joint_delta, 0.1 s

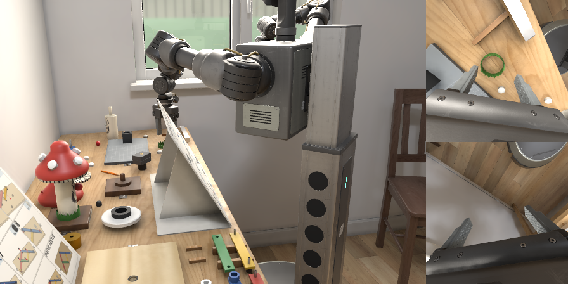R joints -11 121 12 135 -68 21 145, 332 -457 201, 0 0 -100, 0 100 0, 110. L joints 102 -14 -125 61 -61 28 -108, 577 -35 61, 0 0 -100, -99 12 0, 76. Torso joints 628. Camera -438 1206 518, 51 -81 -30, -85 -53 -1

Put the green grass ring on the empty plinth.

R500500500501500500501500 L468486475452519502481500
